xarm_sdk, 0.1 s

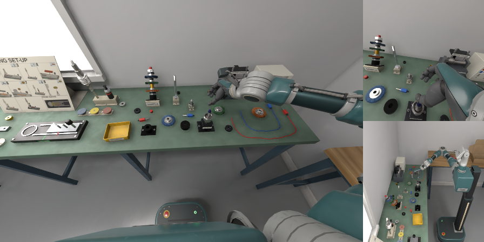R 539 -161 182, 14 45 -88, 97 -23 4, 40, tips 15 19 125, 24 75 126, 6 75 125, -10 40 66, -21 39 59. Base. Camera 127 -8 563, 60 -3 -80, -5 -100 0
arm.set_servo_cartesian([538.5, -161.3, 181.6, 177.2, -28.0, 78.2])
arm.set_gripper_position(357)
arm.move_thumb(15.1, 19.4, 124.5)
arm.move_index(23.9, 74.7, 125.7)
arm.move_middle(6.4, 74.5, 125.2)
arm.move_ring(-9.9, 40.3, 66.1)
arm.move_little(-21.1, 39.3, 59.2)
base.move(0.0, 0.0, 0.0)

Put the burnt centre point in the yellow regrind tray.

arm.set_servo_cartesian([517.5, -173.5, 177.6, 178.1, -37.1, 75.3])
arm.set_gripper_position(356)
arm.move_thumb(15.1, 19.1, 124.5)
arm.move_index(23.9, 75.0, 125.7)
arm.move_middle(6.4, 74.5, 125.3)
arm.move_ring(-9.9, 40.3, 66.0)
arm.move_little(-20.8, 39.3, 59.2)
